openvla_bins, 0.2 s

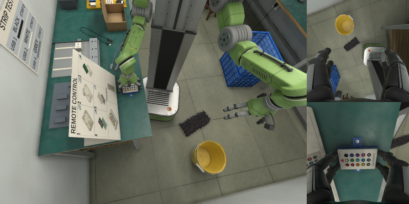R -146 -90 878, -7 40 92, 98 -14 14, 96, tips 18 -57 147, 18 56 147, -18 56 147, -18 -56 147. L 399 64 626, -8 39 92, -99 -15 -2, 126, tips 18 74 147, 18 -74 147, -18 -74 147, -18 74 147. Base. Camera 1584, 8 -40 -92

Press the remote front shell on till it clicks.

128 126 123 128 128 128 197 128 128 128 128 128 128 128 128 128 128 128 128 128 128 128 128 128 128 255 128 128 128 128 128 128 128 128 128 128 128 128 128 128 128
